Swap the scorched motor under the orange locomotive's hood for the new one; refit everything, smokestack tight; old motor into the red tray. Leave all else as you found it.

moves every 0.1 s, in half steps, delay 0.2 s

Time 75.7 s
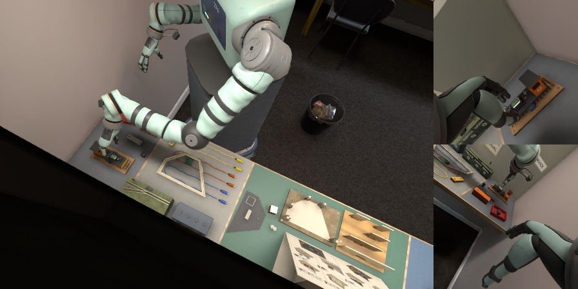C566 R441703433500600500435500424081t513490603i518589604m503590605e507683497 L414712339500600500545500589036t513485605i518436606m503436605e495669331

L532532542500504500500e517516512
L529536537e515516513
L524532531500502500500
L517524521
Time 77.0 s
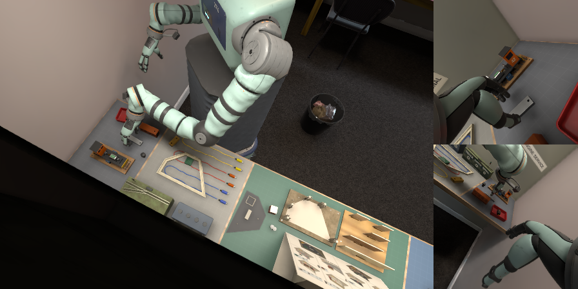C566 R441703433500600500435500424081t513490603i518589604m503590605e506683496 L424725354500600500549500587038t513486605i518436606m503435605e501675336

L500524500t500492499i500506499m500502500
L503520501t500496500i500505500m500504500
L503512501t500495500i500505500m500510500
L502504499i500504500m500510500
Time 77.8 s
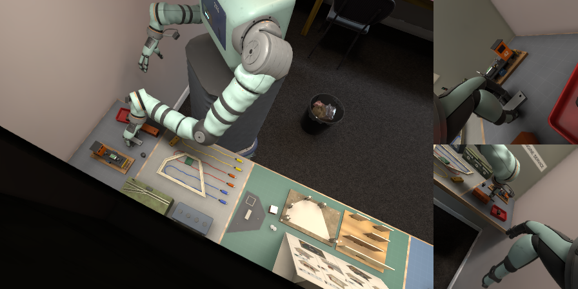C566 R441703433500600500435500424081t513490603i518589604m503590605e506683496 L424731354500600500549500587018t513477605i518447606m503446606e500675337

Lt500494498i500505498m500503498
Lt501488496i500508497m500505498
Lt502483495i500510496m500506498
hold
hold
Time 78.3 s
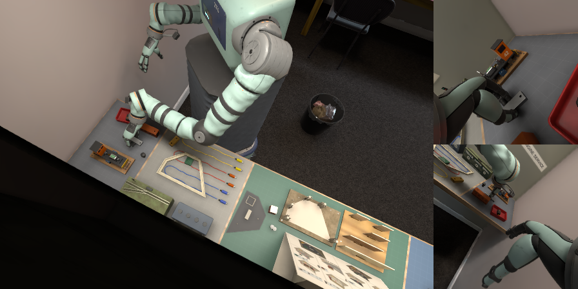C566 R441703433500600500435500424081t513490603i518589604m503590605e506683496 L424731354500600500549500587015t513476604i518448605m503448605e500675337

L501490502i499510497
L500480500
L502464499e500496491
L502448499
L500432500
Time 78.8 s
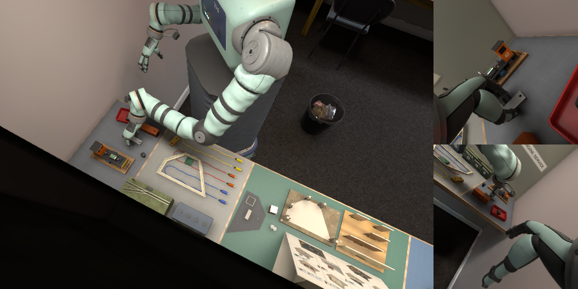C566 R441703433500600500435500424081t513490603i518589604m503590605e506683496 L424727354500600500549500587015t513476604i518448605m503447605e501675336

L497420495
L481430471500498500500
L462450445500496500500e470470475
L448468430500496500500e461458466
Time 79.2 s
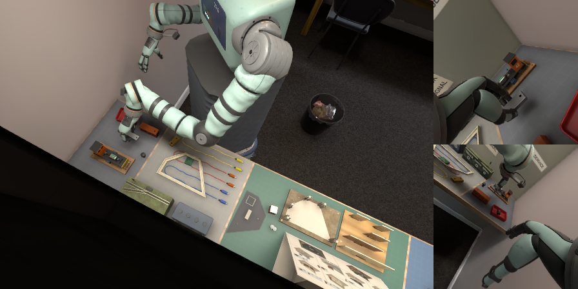C566 R441703433500600500435500424081t513490603i518589604m503590605e507683496 L423713352500600500549500587015t513476604i518448605m503448605e500674336

L444482423500494500500e460456468
L453494432500494500500e464462477
L463504447498496501500e473468486
L479512470499496503500
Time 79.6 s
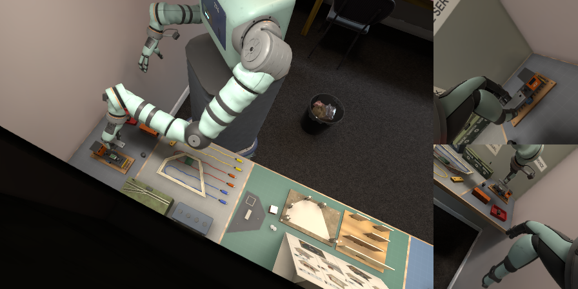C566 R441704433500600500435500424081t513490603i518589604m503590605e506683496 L412708337501600500545499589015t513476604i518448605m503447605e491665329

L495514489
L502510499
L503502501
hold
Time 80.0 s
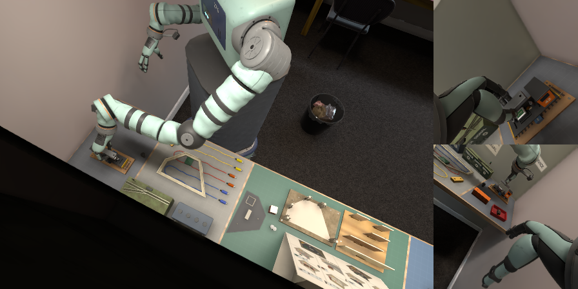C566 R441703433500600500435500424081t513490603i518589604m503590605e507683497 L408711331500600500543500590015t513476604i518448605m503447605e490663329

hold
L503500501500502500500
L503506501500504500500
L503510501
L502510499
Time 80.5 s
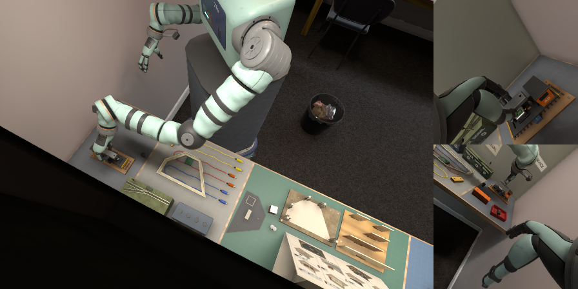C566 R441703433500600500435500424081t513490603i518589604m503590605e507683497 L408712331500600500545500590015t513476604i518448605m503447605e490663329

L502512499
L503514501
L503512501
L502510499
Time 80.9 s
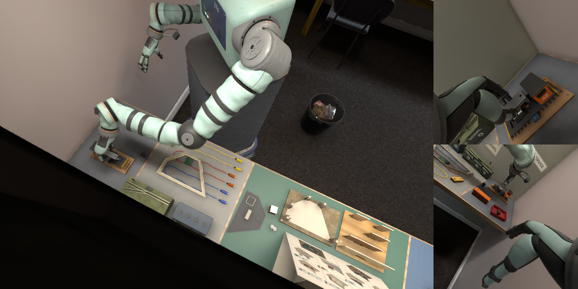C566 R441703433500600500435500424081t513490603i518589604m503590605e507683497 L408716331500600500545500589015t514476604i518448605m503448605e490664329

L502508499
L502506499
hold
hold
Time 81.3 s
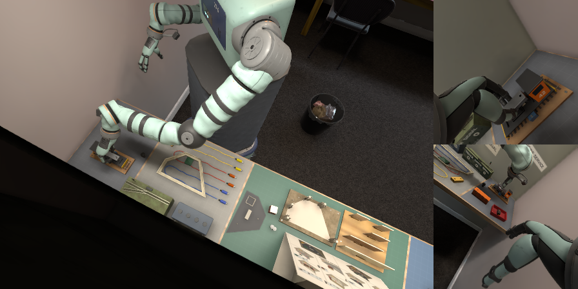C566 R441703433500600500435500424081t513490603i518589604m503590605e507683497 L408719331500600500545500589015t514476604i518448605m503448605e490664330

L502500499
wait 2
Lt500492498i500505498m500502499
L502498499t500501500i500501500m500501500
Li500499500m500499500
Lt500501500i500498500m500498500
L503498501t500501500i500497500m500497500
L503496501t500502500i500497500m500497500
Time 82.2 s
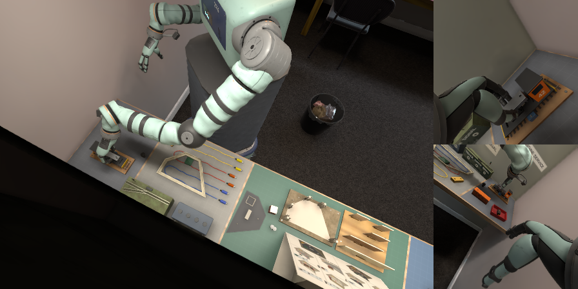C566 R441703433500600500435500424081t513490603i518589604m503590605e507683497 L408719331500600500545500589019t513478605i518447605m503446605e490664330

L503488501t500506500i500493500m500493500
L502478499t500505500
L502466499t500502500
L505456506
L524458526t500505500i500494500m500494500e512510497
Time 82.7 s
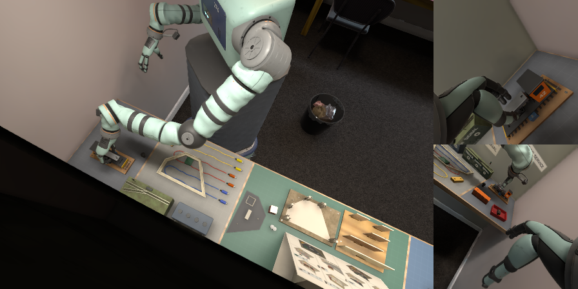C566 R441703433500600500435500424081t513490603i518589604m503590605e507683497 L408716331500600500545500589030t513483605i518440605m503440605e490664329

L546470549t499507500i500492500m500493500e525526506
L560488564e536540523
L567502574499498498500e542546535
L571508577e543548543
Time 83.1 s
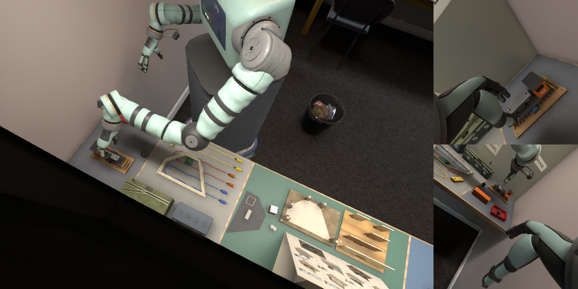C566 R441703433500600500435500424081t513490603i518589604m503590605e507683497 L416709340499600500545500589043t513488605i518433605m503433605e496669331

L571510577t500501500e546546549
L568512576e546542553
L563516569502498499500e544534550
L548528552e534522532
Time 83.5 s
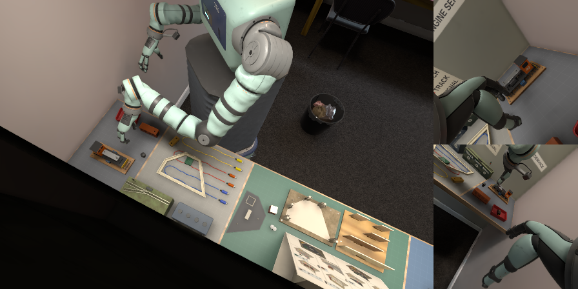C566 R441703433500600500435500424081t513490603i518589604m503590605e506683496 L430711355500600500545500589045t512489605i518431605m503432605e506679341

L531538532e520510513
L516534514e507504501
L506524504e501500497
L503510501500500500500e499500498
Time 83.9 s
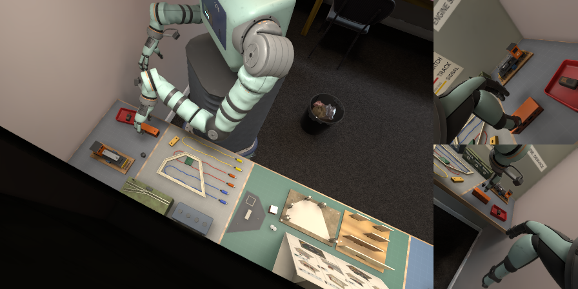C566 R441704433500600500435500424081t513490603i518589604m503590605e506683496 L439718365500600500544500590045t512490605i518431605m503432605e511682345

L502500499
hold
hold
L503506501500498500500
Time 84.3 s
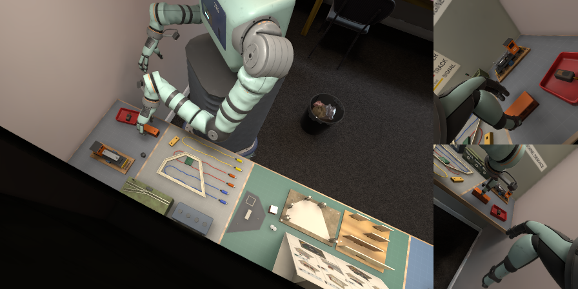C566 R441704433500600500435500424081t513490603i518589604m503590605e506683496 L439720365500600500544500590045t512490605i518431605m503432605e511682344

L503516501500496500500t500497500i500503500m501503500
L502522499500496500500i500502500m501501500
L502526499t501492499i499505499m500502499
L503520501t500496500i500504500m500504500
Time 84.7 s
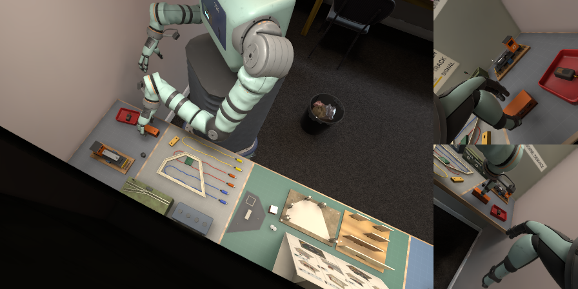C566 R441704433500600500435500424081t513490603i518589604m503590605e506683496 L439725365500600500542500591041t513487605i518433605m504434605e511682345

L503512501t500492500i500509500m500510500
Lt500490500i500511500m500511500
L502500499t500497500i500504500m500503500
Lt500494498i500503499m500500499
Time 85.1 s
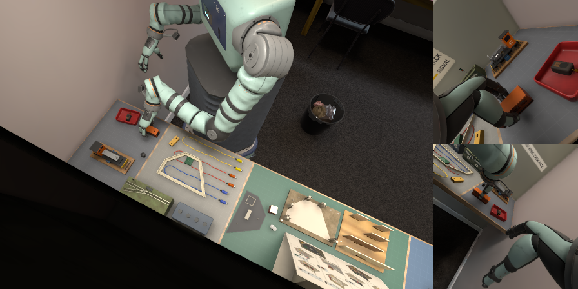C566 R441704433500600500435500424081t513490603i518589604m503590605e506683496 L439728365500600500542500591025t513480605i518443605m503442605e511682344

Lt501488497i500506498m500502499
Lt501485496i500508498m500504499
Li499509498
Lt501485496i499510497m500506498
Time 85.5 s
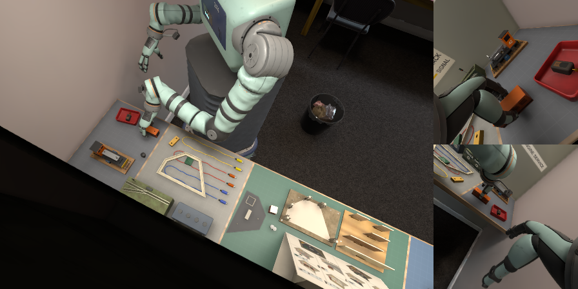C566 R441704433500600500435500424081t513490603i518589604m503590605e506683496 L439728365500600500542500591024t513478604i518442605m503442605e511682344

hold
hold
L502488499
L502480499
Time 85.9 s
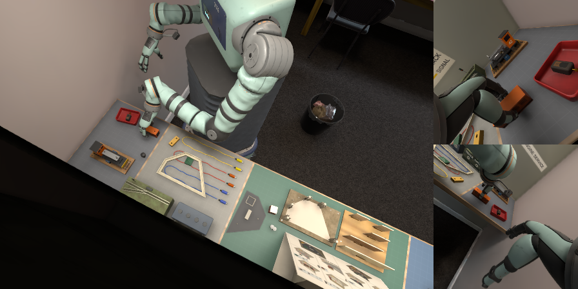C566 R441704433500600500435500424081t513490603i518589604m503590605e506683496 L439728365500600500542500591023t513478604i517443605m503442605e511682344

L503468501e499500503
L501454502e501500506
L500436500e503504519
L498424496e502506526
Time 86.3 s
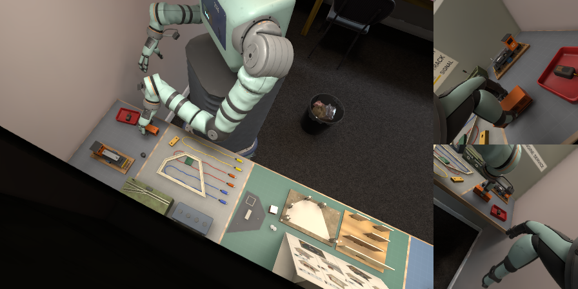C566 R441704433500600500435500424081t513490603i518589604m503590605e506683496 L439720365500600500542500591023t513478604i517443605m503442605e511682345

L487428482e487500515
L468442462e471488494
L450462444e460476468
L439482434e452464448
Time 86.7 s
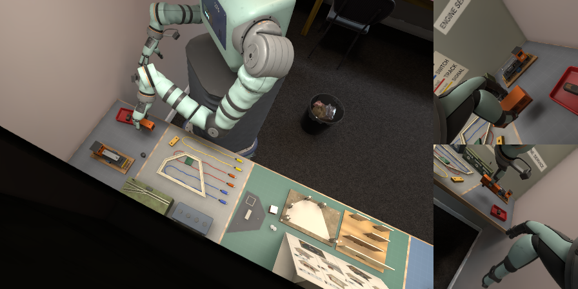C566 R441703433500600500435500424081t513490603i518589604m503590605e506683496 L434706359500600500542499591023t513478604i517443605m503442605e508682347

L436490429498502501500
L435490427
L438490428501502502500
L440490432e460448455
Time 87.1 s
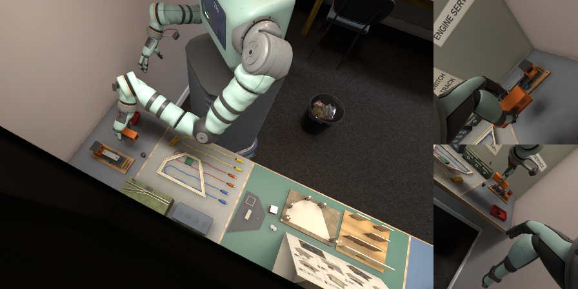C566 R441703433500600500435500424081t513490603i518589604m503590605e506683496 L419704344501600500542500591023t513478604i517443605m503442605e498673336

L449498441e465454464
L460508455
L479516475
L496516491499502503500
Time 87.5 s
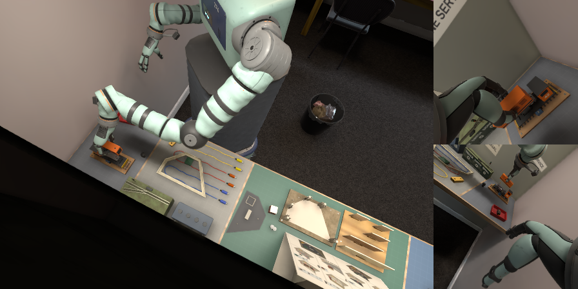C566 R441704433500600500435500424081t513490603i518589604m503590605e507683497 L409705333501600500543500590023t513478604i517443605m503442605e490664329

L502508499
hold
hold
L500502500
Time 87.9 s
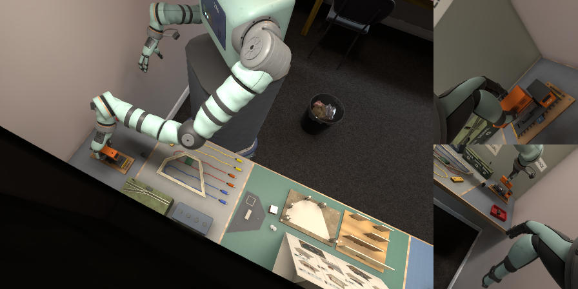C566 R441703433500600500435500424081t513490603i518589604m503590605e507683497 L408708332500600500544500590023t513478604i517443605m503442605e490663329

L500508500
L501512502
L503514501
L503520501
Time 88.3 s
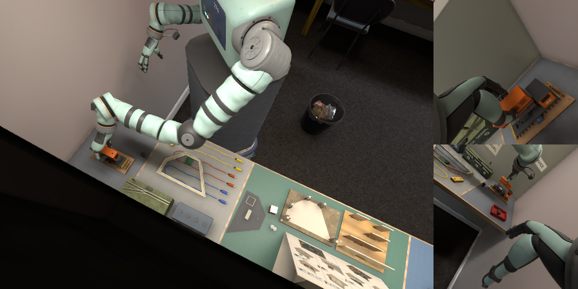C566 R441703433500600500435500424081t513490603i518589604m503590605e507683497 L408710332500600500544500590023t513478604i517443605m503442605e490664329

L503526501
L502526499
L502526499
L503520501
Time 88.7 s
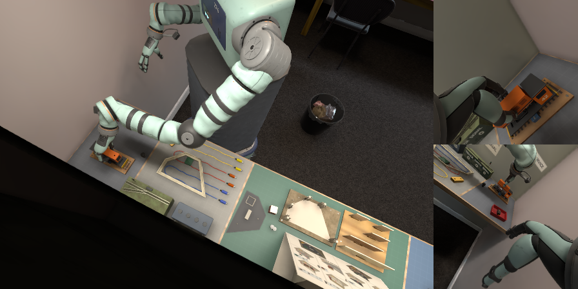C566 R441703433500600500435500424081t513490603i518589604m503590605e507683497 L408716332500600500544500590023t513478604i517443605m503442605e490664330

L503512501
L503510501
L503508501
hold
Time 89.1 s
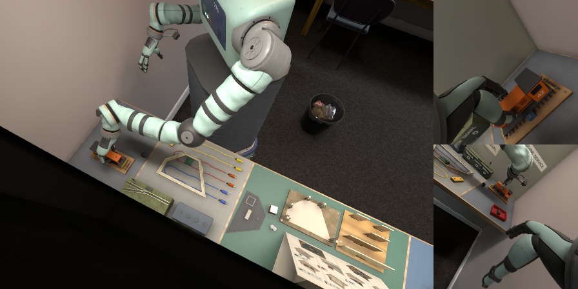C566 R441703433500600500435500424081t513490603i518589604m503590605e507683497 L408720332500600500544500590023t513478604i517443605m503442605e490665331

L502500499
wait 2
L502498499t500492498i500505499m500502499
Lt500501500i500501500m500501500
Li500499500m500499500
Lt500501500i500498500m500498500
Lt500501500i500497500m500497500
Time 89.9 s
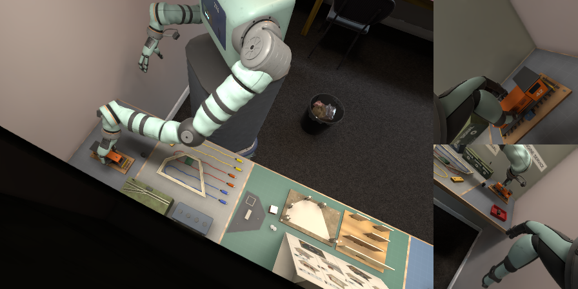C566 R441703433500600500435500424081t513490603i518589604m503590605e506683496 L408721332500600500544500590027t512480604i517441605m503441605e489665331

L503494501t500502500i500497500m500497500
L501488502t500506500i500496500m500496500
L502480499t500505500i500496500m500496500
L502468499e497492490
L505458502
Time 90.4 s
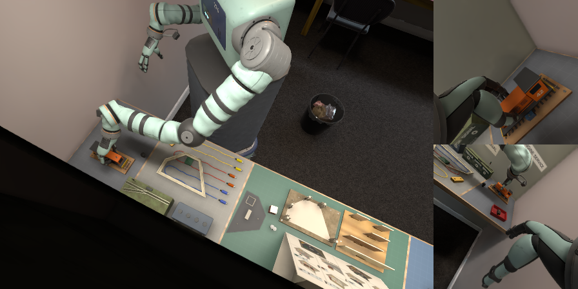C566 R441703433500600500435500424081t513490603i518589604m503590605e507683497 L408719332500600500544500590035t512485604i517437605m503437605e490665331

L522454505500496500500
L546458507502490499500
L571478509500484500500
L589502514499482498500e563548511
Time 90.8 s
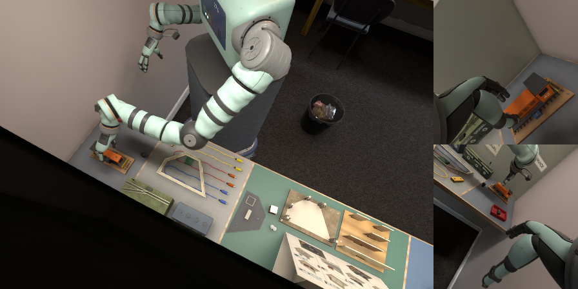C566 R441704433500600500435500424081t513490603i518589604m503590605e507683497 L413710333500600500540500591038t512486604i517436605m503435605e494667329

L591516513499480498500e566548517
L584522512499480498500e562542523
L561532510499482498500
L537540507499486498500
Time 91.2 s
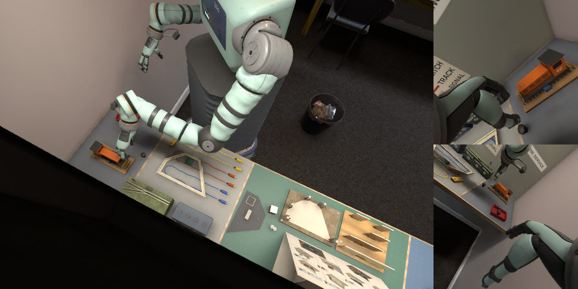C566 R441703433500600500435500424081t513490603i518589604m503590605e507683497 L433713335500600500526500597038t512486604i517436605m503435605e508677332

L517536503500490500500
L505524502500494500500
L503510501
hold
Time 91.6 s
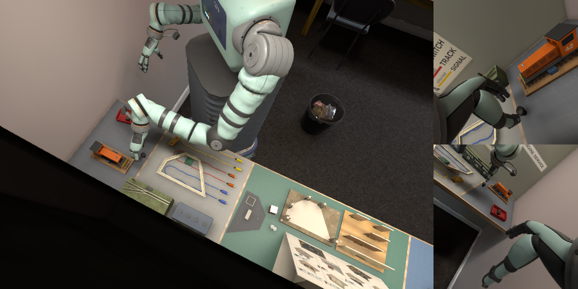C566 R441704433500600500435500424081t513490603i518589604m503590605e506683496 L436720336500600500519500598038t512486604i517436605m503435605e511679334

hold
L503506501
L501516502t500497500i500502500m500502500
L500522500t500496500i500504500m500504500
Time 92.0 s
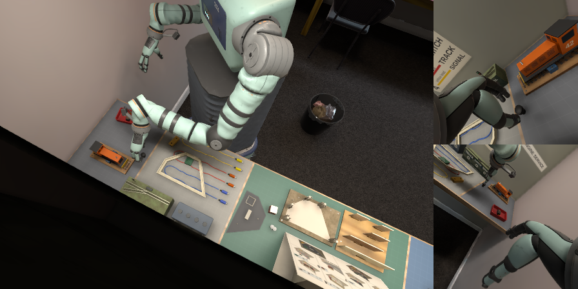C566 R441703433500600500435500424081t513490603i518589604m503590605e507683497 L436721336500600500519500598038t512486604i517436605m503435605e511679335

L500526500t500493500i500507500m500507500
L501522502t500489500i500511500m500511500e496496493
L503512501t501496500i500501500m501500500
L502504499t500501500i501500500m500500501
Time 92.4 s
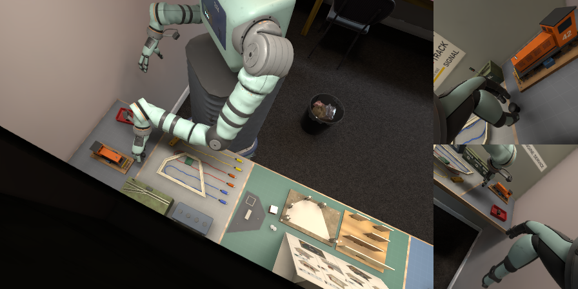C566 R441703433500600500435500424081t513490603i518589604m503590605e507683496 L436727336500600500519500598020t512477604i517445605m503444605e511679334

Lt500498500i500503500m500504500
Li500504500m500505500
Lt500496500i500504500m500505500
Lt500496500i500504500m500505500
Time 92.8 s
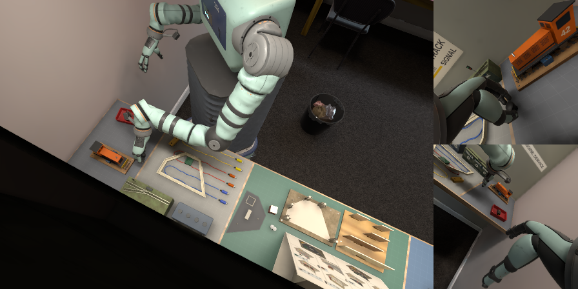C566 R441703433500600500435500424081t513490603i518589604m503590605e507683496 L436728336500600500519500598017t513476604i518446605m503447605e511679334

Lt500501500i500504500m500505500
Lt500499500i500501500m500501500
Lt501491497i500504498m500501498
Lt502482494i499507497m500503498
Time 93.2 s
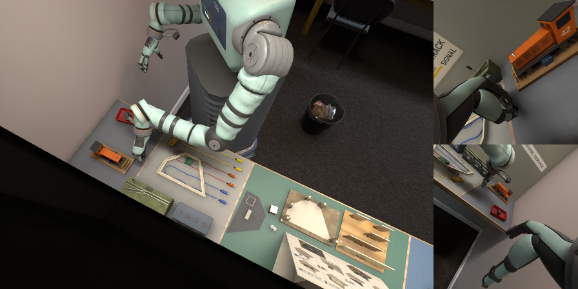C566 R441703433500600500435500424081t513490603i518589604m503590605e506683497 L436728336500600500519500598015t513476605i518449605m503449606e511679334

Lt502480493i499510496m500505497
Li499511496m501506498
Lt501486496i500510497
Lt500489497i500508498m501504499
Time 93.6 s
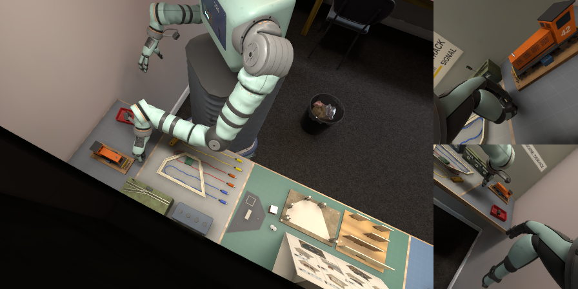C566 R441703433500600500435500424081t513490603i518589604m503590605e506683497 L436728336500600500519500598012t513473604i518448605m503449605e511679334

hold
L503496501m500505498
L503490501
L501482502
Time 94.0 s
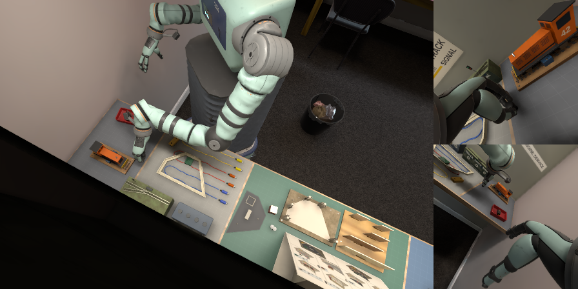C566 R441703433500600500435500424081t513490603i518589604m503590605e507683496 L436728336500600500519500598012t513473604i518449605m504449605e511679334

L500470500
L502458499
L503440501
L497426499500498500500t501487496i499508497e492504515
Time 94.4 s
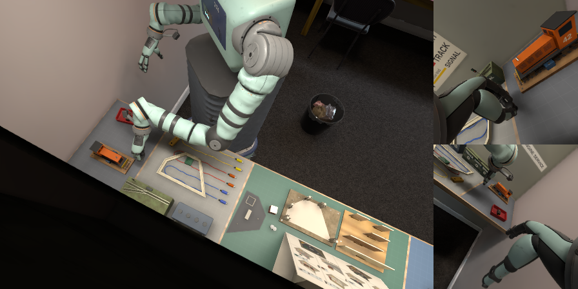C566 R441703433500600500435500424081t513490603i518589604m503590605e507683496 L436722336500600500519500598012t513473604i518449605m504449605e511679334

L476430492500488500500t502485495i499509497m500506498e465494524
L452442484500476500500t502483494i499510496m500506497e437484535
L432462475499468498500i499511496e417466534
L423480471498464501500e408450525
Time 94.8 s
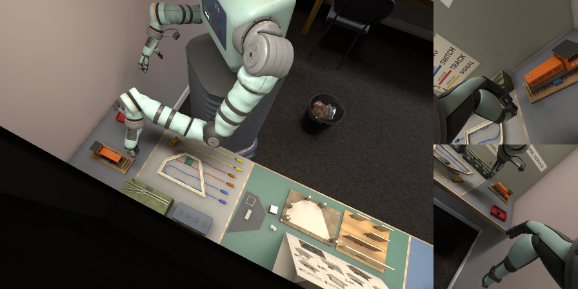C566 R441704433500600500435500424081t513490603i518589604m503590605e506683496 L428707333500600501507499600012t513473604i518449605m503449605e504678340

L432494475498464501500e417444516
L451502482498468501500
L474510488499478503500
L491512495499486503500
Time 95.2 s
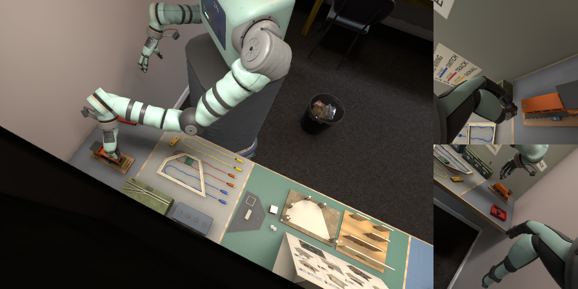C566 R441704433500600500435500424081t513490603i518589604m503590605e507683496 L415707329501600500481500598011t513473604i518449605m503449605e486667345

L501506497
hold
hold
hold
